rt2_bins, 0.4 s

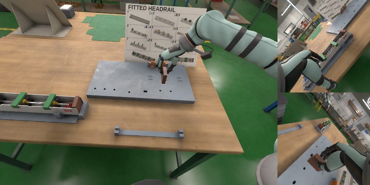R 499 -266 119, 0 0 -100, 34 94 0, 9, tips 13 29 105, 20 51 105, 5 50 105. L 423 338 132, 0 0 -100, -91 42 0, 48, tips 13 2 104, 12 -80 105, 5 -36 62. Base. Head -18 42. Camera 146 -25 464, 61 -23 -76, -30 -95 4

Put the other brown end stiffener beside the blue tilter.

0 128 128 131 128 128 128 255 128 128 128 128 128 128 128 128 128 128 128 128 128 128 128 105 128 128 128 128 128 128 128 128 128 128 128 128 128 128
